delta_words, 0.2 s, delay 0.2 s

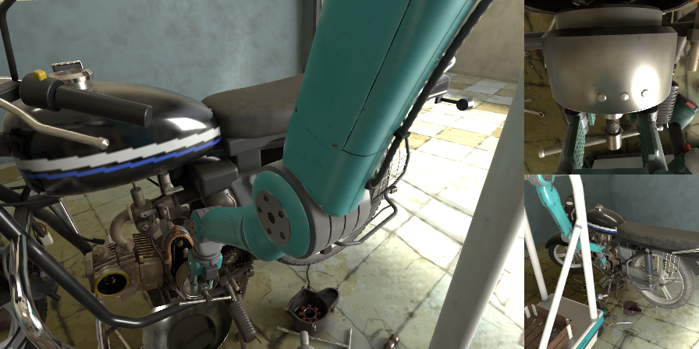R -198 660 586, -25 96 12, 86 16 49, 29. Camera 1039, -3 49 87, 100 5 0

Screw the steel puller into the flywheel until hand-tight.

R right 1 down 1 tipnear 12 tipleft 21 close 28
